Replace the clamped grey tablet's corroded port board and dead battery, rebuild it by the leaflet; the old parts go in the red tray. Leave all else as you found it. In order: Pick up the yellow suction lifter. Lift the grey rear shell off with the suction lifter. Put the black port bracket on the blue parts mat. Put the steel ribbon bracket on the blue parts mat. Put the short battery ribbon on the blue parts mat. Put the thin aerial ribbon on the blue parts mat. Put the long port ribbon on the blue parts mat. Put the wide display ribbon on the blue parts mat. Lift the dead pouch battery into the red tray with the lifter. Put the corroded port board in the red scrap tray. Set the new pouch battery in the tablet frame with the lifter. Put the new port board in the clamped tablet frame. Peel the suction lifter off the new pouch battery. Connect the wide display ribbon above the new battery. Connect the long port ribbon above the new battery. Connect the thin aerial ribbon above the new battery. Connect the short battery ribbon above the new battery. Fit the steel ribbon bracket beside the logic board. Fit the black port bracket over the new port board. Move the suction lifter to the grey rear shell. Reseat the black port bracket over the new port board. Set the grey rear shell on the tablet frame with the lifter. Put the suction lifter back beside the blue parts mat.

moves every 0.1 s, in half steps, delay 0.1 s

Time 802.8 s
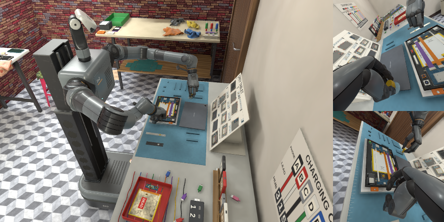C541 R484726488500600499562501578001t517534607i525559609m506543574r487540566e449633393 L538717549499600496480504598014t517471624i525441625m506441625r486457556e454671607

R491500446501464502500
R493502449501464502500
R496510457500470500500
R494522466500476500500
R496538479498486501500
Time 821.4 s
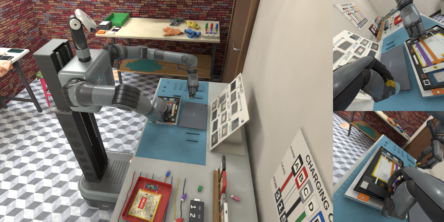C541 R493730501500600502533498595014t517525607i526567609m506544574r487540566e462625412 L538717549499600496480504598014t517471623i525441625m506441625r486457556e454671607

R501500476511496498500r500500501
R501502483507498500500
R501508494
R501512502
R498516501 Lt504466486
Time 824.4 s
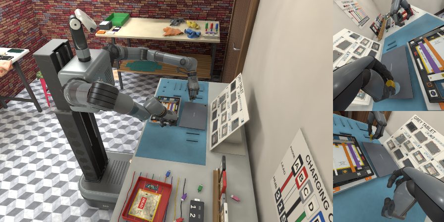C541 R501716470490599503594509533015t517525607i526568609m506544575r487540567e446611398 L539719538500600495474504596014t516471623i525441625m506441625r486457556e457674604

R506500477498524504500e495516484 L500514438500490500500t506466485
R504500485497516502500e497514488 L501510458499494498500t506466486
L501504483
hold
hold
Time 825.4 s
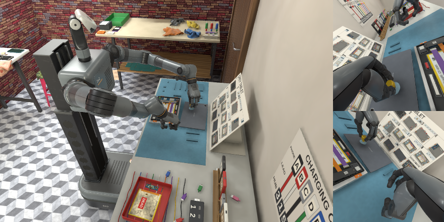C541 R502717467487599502596512524013t517526607i526567609m506544575r487540567e446616395 L539722527500600495468505595014t517471624i525441625m506442624r486457556e458676600

R495506532499466498500t501503499i500497499m500500499r500500499
R493506533499464498500t500500501i500501501m500500501r500500501
R493504533501462497500
R493504533501462497500m500500501
R492506532499464498500
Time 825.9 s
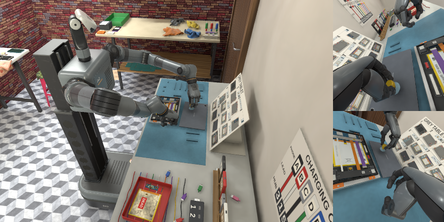C541 R500718476490599497583510555011t518527608i526566609m506544575r487540567e450615400 L539722527500600495468505595014t517471624i525441625m506442624r486457556e459676600

R493504533499464498500e520480537
R494504535500464500500
R493504533500464500500
R492504532499462498500
R493504533499462498500
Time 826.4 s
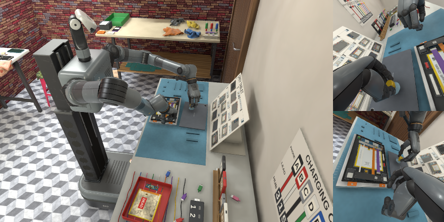C541 R499720485492599493559510580012t518527608i526566609m506544575r487540567e455609412 L539722527500600495468505595014t517471624i525441625m506442624r486457556e459676600

R493506533499464498500
R493506533499464498500
R493504533499462498500
R492504532499464498500
R492506532499464498500e509494554
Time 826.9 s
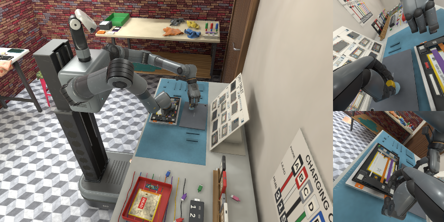C541 R497721493497599490530510595012t518527608i526566609m506544575r487540567e458603428 L539722527500600495468505595014t517471624i525441625m506442624r486457556e459676600

R495506525499464498500e509500547
R497506517500468500500e506500542
R497518517502478499500e512514526
R495530518502490499500
R498522511
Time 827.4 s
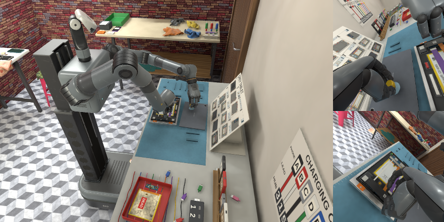C541 R496725501501599490500510599012t518527608i526566609m506544575r487540567e462605440 L539722527500600495468505595014t517471624i525441625m506442624r486457556e459676600

R499508503
hold
hold
hold
R500510500
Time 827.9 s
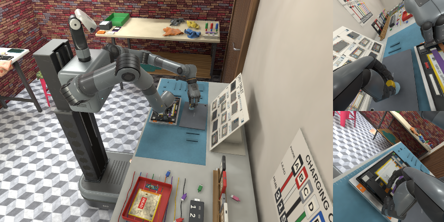C541 R495726501501599490500510600012t518527608i526566609m506544575r487540567e463606440 L539722527500600495468505595014t517471624i525441625m506442624r486457556e459676600

R498520501498500501500
R498520501
R500516500
R500512500
R499508498
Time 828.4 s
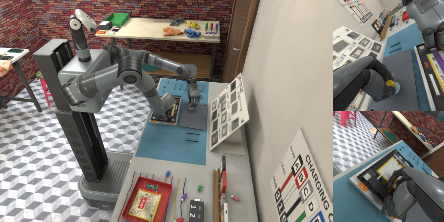C541 R495731502501599489500511599012t518527608i526566609m506544575r487540567e465610440 L539722527500600495468505595014t517471624i525441625m506442624r486457556e459676600

hold
R499502496
R498502494
hold
R499500496
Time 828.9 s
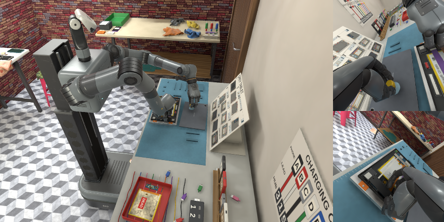C541 R495731501501599489500511599012t518527608i526566609m506544575r487540567e465610439 L539722527500600495468505595014t517471624i525441625m506442624r486457556e458676600

R501496497i500499500
R500494500
R500494500i500499499 Lt504466486m500514493
R500494500
R500494500
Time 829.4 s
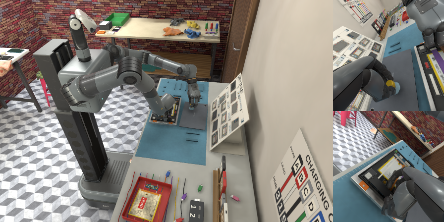C541 R495730501501599489500511599012t518527608i526566609m506544575r487540567e464609440 L539722527500600495468505595014t517471624i525441625m506441625r486457556e459676600

R500494500
R501494502
R501494502
R500494500
R498496501
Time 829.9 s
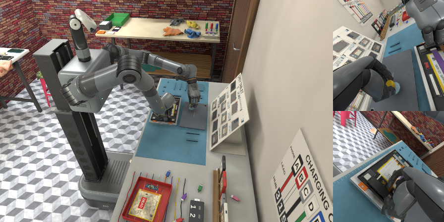C541 R495729501501599489500511599012t518527608i526566608m506544575r487540567e463608440 L539722527500600495468505595014t516471623i525441625m506441625r486457556e459676600

R499498503
R498494504502506499500
R497490502506514498500
R494494499509520499500
R493500497510524501500
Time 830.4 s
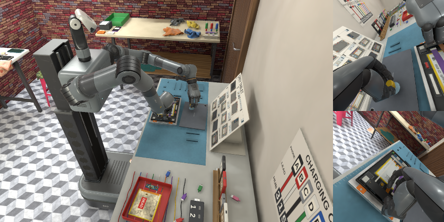C541 R495727502501600492507508599012t518527608i526566608m506544575r487540567e463610432 L539722527500600495468505595014t516471623i525441625m506441625r486457556e458676600

R494502499510526501500
R494502499510526501500
R494502499507520500500
R496502498506516498500
R499502498504510499500
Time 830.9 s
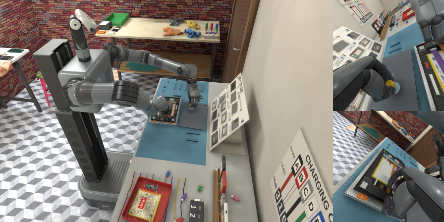C541 R493728502500600500529500596012t518527608i526566608m506544575r487540567e462624413 L539722527500600495468505595014t516471623i525441625m506441625r486457556e458676600

hold
hold
hold
hold
R500506500
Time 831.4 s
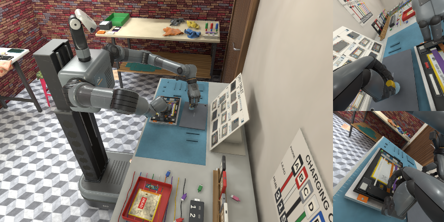C541 R493728502500600501532499595012t518527608i526566608m506544575r487540567e461625411 L539722527500600495468505595014t516471623i525441625m506441625r486457556e459676600

R501512502
R501512502
R500512500
R500508500
R500504500
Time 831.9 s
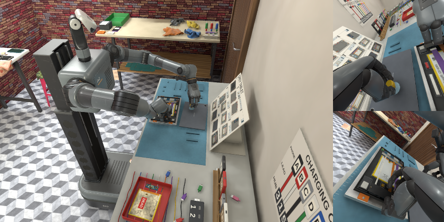C541 R493731502500600501531499595012t518527608i526566608m506544575r487540567e462629411 L539722527500600495468505595014t516471623i525441625m506441625r486457556e459676600

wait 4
R498500501
hold
R498500501
hold
hold
Rt500502500i500498501
R501502497t500504500i500496501
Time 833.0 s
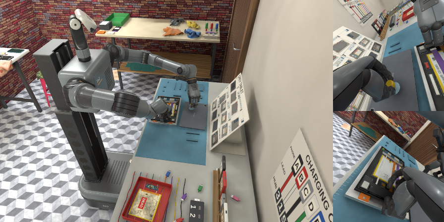C541 R493731502500600501531499595012t517527608i526566608m506544575r487540567e462629411 L539722527500600495468505595014t516471623i525441625m506441625r486457556e459676600

Ri500495500
Rt500499500i500495500
Rt500499499i500498499 Lt506466486
Rt500502499i500496498m500500498r500500498
Rt500505498i500496497m500500497r500500497
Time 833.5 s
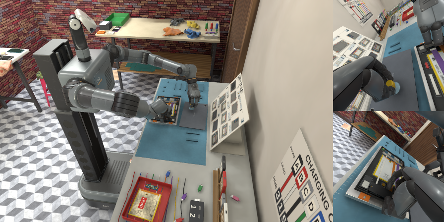C541 R493731502500600501531499595009t518527607i525562609m506544575r487540567e462629411 L539722527500600495468505595014t517471624i525441625m506441625r486457556e459676600

R500500500
Rm500500497r500500497
R500498500i499495498m500500497r500500497
R500494500m500500497r500500497
R500490500m500500497r500500497
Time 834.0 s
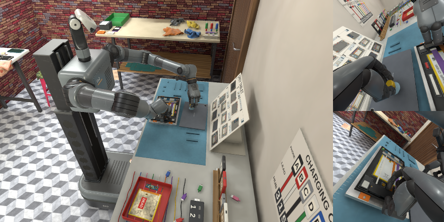C541 R493731502500600501531499595009t517528608i525562609m506544571r487540562e462629411 L539722527500600495468505595014t517471624i525441625m506442625r486457556e459676600

R499486496
R495478477m500500497r500500497
R487474456
R480482427m500500497r500501498
R476494406
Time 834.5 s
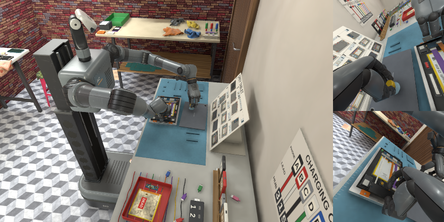C541 R492726495500600502531498595009t517528608i525562609m506544567r487540559e456622405 L539722527500600495468505595014t517471624i525441625m506442625r486457556e458676600

R473500398m500500497r500501499
R474502402
R481500431m500501498r500501499
R490500463
R495500477
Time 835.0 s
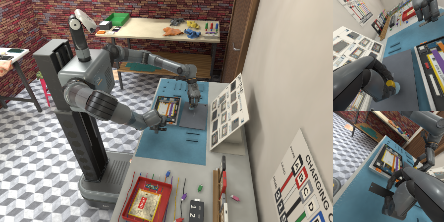C541 R486725472500600502532498595009t517528608i525562609m506545563r487542557e444615394 L539722526500600495468505595014t517471624i525441625m506442625r486457556e459676600

R495502477
R493500476
R493500476
R498496479502500499500e484502487
R500496481e480514477
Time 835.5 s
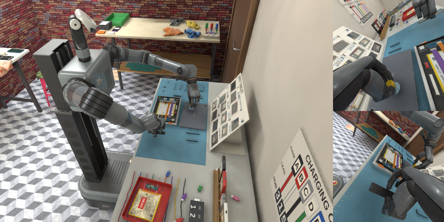C541 R484725465500600502531498595009t517528608i525562609m506545563r487542557e440614392 L539722527500600495468505595014t517471624i525441625m506442625r486457556e458676600

R490510466498500501500e476524471
R482530452
R485544455
R492548477
R499542496
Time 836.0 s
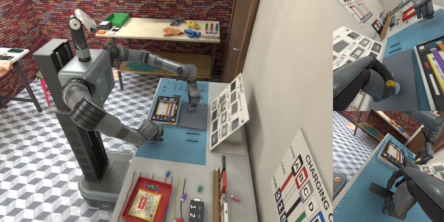C541 R481732456500600502532498595009t517528608i525562609m506545563r487542557e436622385 L539722527500600495468505595014t517471624i525441625m506442625r486457556e459676600

R501528502
R501514502
hold
hold
hold
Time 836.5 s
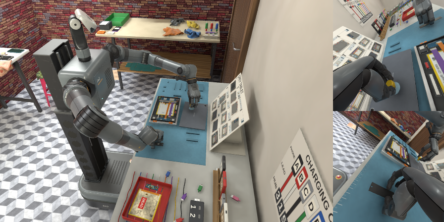C541 R482737456500600502531498595009t517528608i525562609m506545563r487542557e437626385 L539722527500600495468505595014t517471624i525441625m506442625r486457556e458676600

hold
Rt501503499i500497498
Rt500501500i500499500
Rt500499500i500501500
Rt500498500i500502500
Rt500497500i500503500
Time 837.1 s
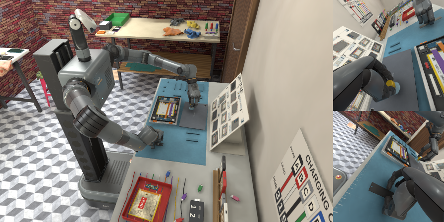C541 R482737456500600502531498595010t517528608i525562609m506545563r487542557e437626385 L539722527500600495468505595014t517471624i525441625m506442625r486457556e459676600

Rt500493501i501508500m500499504r500499504
Rt500495500i501508500m500500506r500498506
Rm500500506r500498507
Ri500502500m500500506r500499505
Rm500500505r500500504
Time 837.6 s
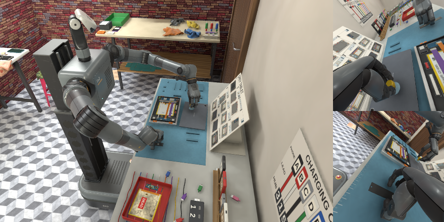C541 R482737456500600502531498595020t517522608i526572609m506545570r487540564e437626385 L539722527500600495468505595014t517471624i525441625m506442625r486457556e459676600

R500498500m500499505
R500492500
R499488498
R499484498m500500501
R500484500
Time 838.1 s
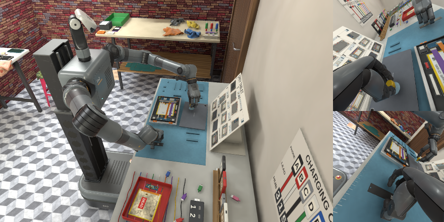C541 R482735456500600502532498595020t517521608i526571609m506544574r487540566e436624385 L539722527500600495468505595014t517471624i525441625m506442625r486457556e459676600

hold
hold
Lt504466486
hold
R500488500t500505500i500495500
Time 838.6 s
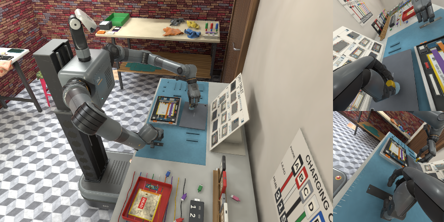C541 R482734456500600502531498595020t517521608i526571609m506544575r487540566e436623385 L539722527500600495468505595014t516471623i525441625m506441625r486457556e459676600

R500462500t500502500i500497499m500500499
R498460501m500500501
R498488501497498499500t500499500i500499500m500500501
R498520501t500501499i500497499m500500499r500500499
R502538499498498501500t500503500i500498500m500500499r500500501
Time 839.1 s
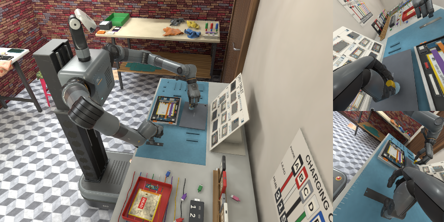C541 R481730456500600501531499595016t517524608i526567609m506544575r487540566e435619386 L539722527500600495468505595014t516471623i525441625m506441625r486457556e459676600

R502536499t500502500r500499500
R500518500m500500501r500500501
Ri500499500
Rt501503499i500496499m500500498r500501498
Rt500501500i500500501m500499500r500501500
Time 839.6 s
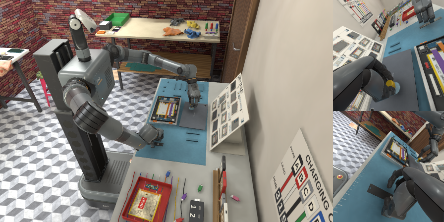C541 R481735456500600500530500595012t517526607i526565608m506544575r487540566e437623386 L539722527500600495468505595014t516471623i525441625m506441625r486457556e459676600

R502504499m500500501r500500501
R503510501m500500501r500499501
R501514502t500499500i500501500
R498514501
R500510500
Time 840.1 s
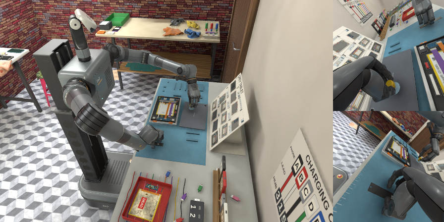C541 R482737456500600500530500595012t517527607i526566609m506544575r487540567e438625386 L539722527500600495468505595014t516471623i525441625m506441625r486457556e459676600

R500506500
R500504500
Ri500501500
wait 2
Rt500504501i500496501
hold
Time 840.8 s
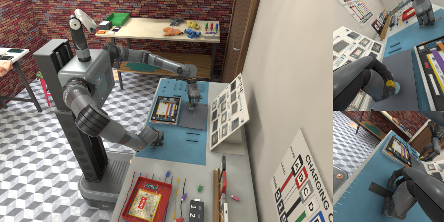C541 R482738456500600500530500595012t518527607i526566608m506544575r487540567e438626386 L539722527500600495468505595014t516471623i525441625m506441625r486457556e459676600

hold
Rt500501500i500498500
Rt500500499i500498499
R499504498t500503498i500496498m500500497r500500497
hold
Rt500504499i499495498m500500497r500500497
Rm500500497r500500497
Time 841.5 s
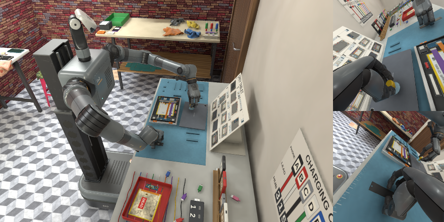C541 R482738456500600500530500595009t517528607i525563609m506544572r487540564e438626386 L539722527500600495468505595014t516471623i525441625m506441625r486457556e458676600

Rm500500497r500500497
hold
R499502498m500500497r500500497
R499498498
R499494498 Lt506466486
R500488500m500500497r500501498
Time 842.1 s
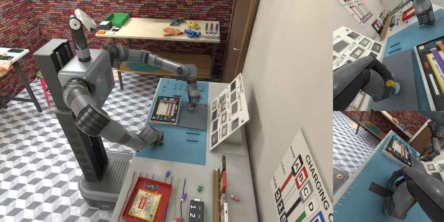C541 R482738456500600500530500595009t517528607i525562609m506544568r487540560e438626386 L539722527500600495468505595014t516471623i525441625m506441625r486457556e458676600

R500482500
R500474500
R500474500t501505498m500501498r500501499
hold
hold
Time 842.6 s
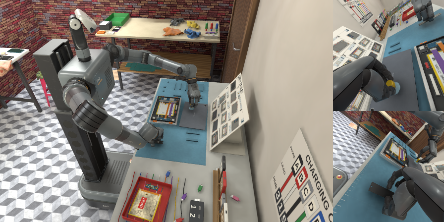C541 R482732456500600500530500595009t517528608i525562609m506544564r487541557e437620386 L539722527500600495468505595014t517471624i525441625m506442625r486457556e459676600

Rr500501499
R500500500
R501488504
R503466512
R508460533e509476518
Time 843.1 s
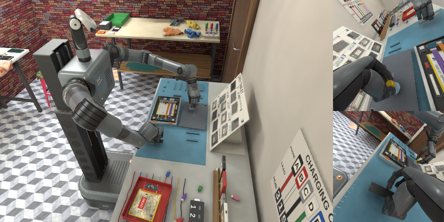C541 R482729457500600500530500595009t517528608i525562609m506545564r486542556e436618387 L539722527500600495468505595014t517471624i525441625m506442625r486457556e459676600

R516476564
R523494586500502500500
R524500594
R524500594500502500500
R523498593
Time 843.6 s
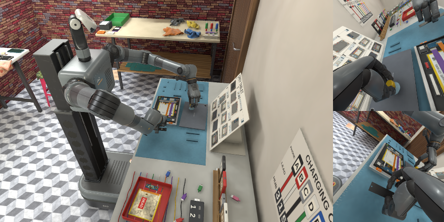C541 R488726479499600500531501595009t517528608i525562609m506545563r486542556e450617400 L539722527500600495468505595014t517471624i525441625m506442625r486457556e459676600

R522498591
R521498589502502499500
R519506576
R513518552
R506522527
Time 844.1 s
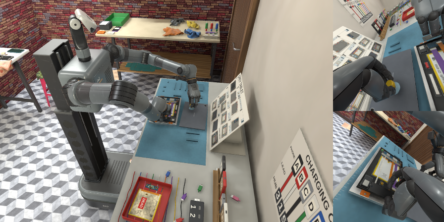C541 R493728501499600500532501595009t517528608i525562609m506545563r486542556e462620416 L539722527500600495468505595014t517471624i525441625m506442625r486457556e458676600

hold
R500502500
hold
R500500500
R500502500
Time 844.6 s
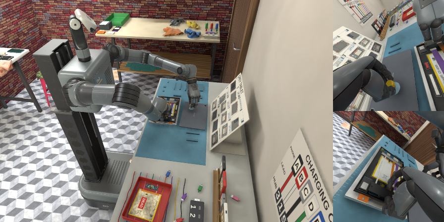C541 R493729502500600500532500595009t517528608i525562609m506545563r486542556e463623416 L539722527500600495468505595014t517471624i525441625m506442625r486457556e459676600

R502506499
R501508497
R499506498
R500504500
hold
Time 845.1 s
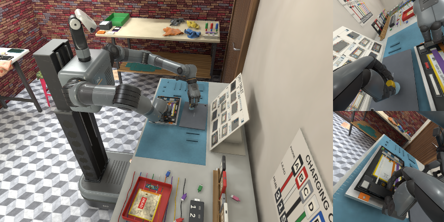C541 R493731502500600500532500595009t517528608i525562609m506545563r486542556e463624416 L539722527500600495468505595014t517471624i525441625m506442625r486457556e459676600

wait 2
Rt501503499i500498499
Rt500501500i500499500
Rt500499500i500501500
Rt500498500i500502500
Rt500497500i500503500
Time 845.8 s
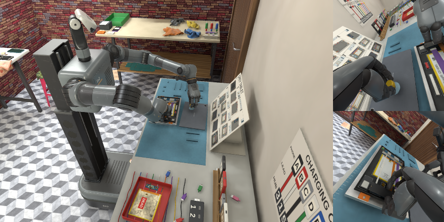C541 R493731502500600500532500595010t517528608i525563609m506545563r486542556e463624416 L539722527500600495468505595014t517471624i525441625m506442625r486457556e459676600

Ri500504500m500499504r500499504
Rm500500506r500498506
Ri500502500m500500506r500498508
R500498500i500501500m500500506
R500494500m500500505r500500504
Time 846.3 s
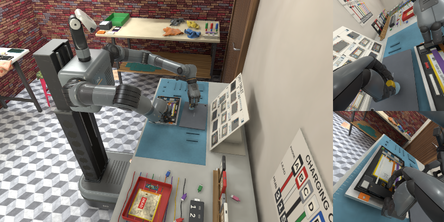C541 R493731502500600500532500595014t517525608i526567609m506545569r487540563e463624416 L539722527500600495468505595014t517471624i525441625m506442625r486457556e459676600

R499492496504500499500m500499504
R499496484509498499500m500500503r500500502
R499500477511498498500
R499500477511498498500m500500501
R501502483507498500500
